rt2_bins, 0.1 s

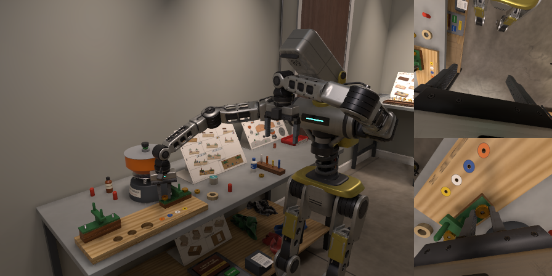R 512 -475 76, -1 -1 -100, 88 -48 0, 29. L 275 -38 393, 0 0 -100, 0 100 0, 110. Base. Camera 1245 638 773, -63 -71 -31, -74 67 -3

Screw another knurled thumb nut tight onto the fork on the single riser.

0 128 128 128 128 128 88 255 128 128 128 128 128 128 0 128 128 128
